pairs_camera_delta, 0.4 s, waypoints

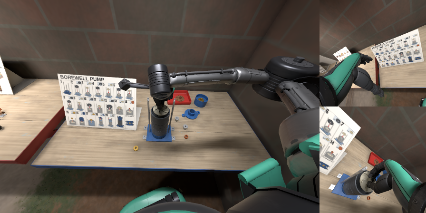R 3 -4 471, 4 68 73, 11 -73 67, 11, tips 16 33 124, 23 56 125, 6 61 125, -10 43 56, -22 42 51. L -365 -74 192, -4 69 72, 34 69 -64, 96, tips 15 12 123, 21 -106 124, 4 -106 125, -13 -107 122, -28 -104 102. Base. Head -20 40. Camera 1310, 4 -69 -72

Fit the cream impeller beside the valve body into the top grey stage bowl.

R: position x=+0 y=+4 z=+5 rotation rx=+0.0 ry=+0.0 rz=-0.1 grip=-10 thumb thumb_x=+0 thumb_y=+13 thumb_z=-4 index index_x=-1 index_y=-5 index_z=-1 middle middle_x=+0 middle_y=-7 middle_z=-3 ring ring_x=+0 ring_y=+0 ring_z=+0 little little_x=+1 little_y=-1 little_z=+1 | L: position x=+0 y=+0 z=+0 | base forward=+0 left=+0 turn_left=+0.0
